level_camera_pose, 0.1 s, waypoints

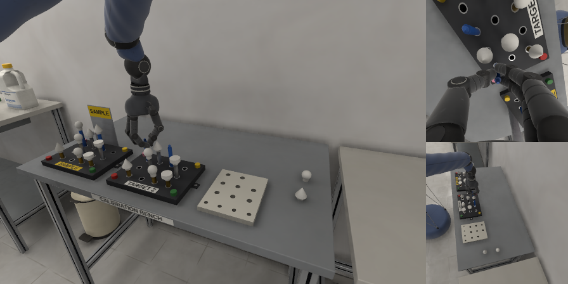R -246 361 726, -6 100 2, -82 -4 -58, 0, tips 0 -12 176, 15 4 176, -15 16 178. Base. Camera 462, -1 45 89, 100 2 0
R439590431494600502418496442000t500500500i500500500m500500500 B500500500

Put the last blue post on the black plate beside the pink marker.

R438592431494600502418496442000t500506498m500490496
